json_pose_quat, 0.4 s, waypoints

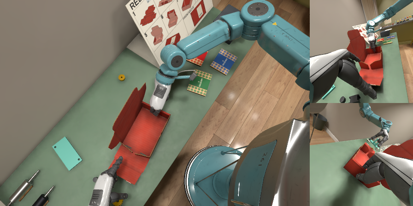R 500 -95 27, 1 14 -99, 3 99 14, 0, tips 15 43 123, 16 59 125, 7 46 63. L 503 172 86, -22 -42 -88, -53 81 -26, 72, tips 15 12 123, 15 -105 124, 6 -44 75. Base. Camera 417 109 770, 13 -29 -95, -91 -42 0
{"right": {"position": [0.500, -0.095, 0.027], "rotation": [0.006, 0.014, 0.997, 0.072], "gripper": 0.000, "thumb": [0.015, 0.043, 0.123], "index": [0.016, 0.059, 0.125], "middle": [0.007, 0.046, 0.063]}, "left": {"position": [0.503, 0.172, 0.086], "rotation": [0.168, 0.250, -0.936, 0.182], "gripper": 0.072, "thumb": [0.015, 0.012, 0.123], "index": [0.015, -0.105, 0.124], "middle": [0.006, -0.044, 0.075]}, "base": [0.000, 0.000, 0.000]}

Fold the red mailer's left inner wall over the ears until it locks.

{"right": {"position": [0.496, -0.095, 0.017], "rotation": [0.000, 0.012, 0.998, 0.068], "thumb": [0.017, 0.058, 0.117], "index": [0.018, 0.044, 0.120], "middle": [0.007, 0.045, 0.063]}, "left": {"position": [0.511, 0.166, 0.078], "rotation": [0.070, 0.133, -0.975, 0.162], "gripper": 0.047, "thumb": [0.015, -0.005, 0.125], "index": [0.015, -0.086, 0.126], "middle": [0.006, -0.043, 0.074]}}
